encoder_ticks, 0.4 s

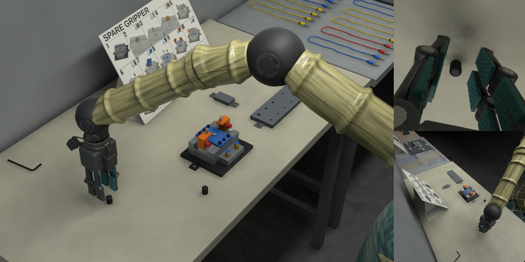R joints 119 -16 22 64 -15 -56 22, 874 154 48, 0 0 -100, 19 -98 0, 34. Torso joints 614. Base. Camera -152 729 1164, 59 -51 -63, -66 -75 0
3402,1865,2300,2774,1882,1416,2297,34,614,0,0,2048

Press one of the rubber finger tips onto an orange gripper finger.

3397,1864,2298,2773,1882,1421,2296,34,614,0,0,2048
